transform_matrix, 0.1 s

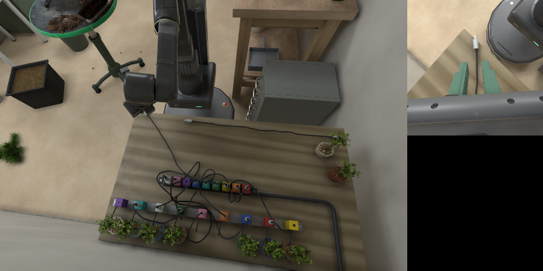R 418 -80 114, -27 -31 -91, -73 69 -2, 20. Base. Camera 784 221 740, -40 -11 -91, -11 99 -7
matrix: -0.630 -0.727 -0.271 0.418 -0.658 0.686 -0.309 -0.080 0.411 -0.016 -0.911 0.114; gripper: 0.020
base: 0.000 0.000 0.000

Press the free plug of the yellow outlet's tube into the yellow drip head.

matrix: -0.625 -0.723 -0.295 0.414 -0.656 0.691 -0.303 -0.085 0.423 0.005 -0.906 0.101
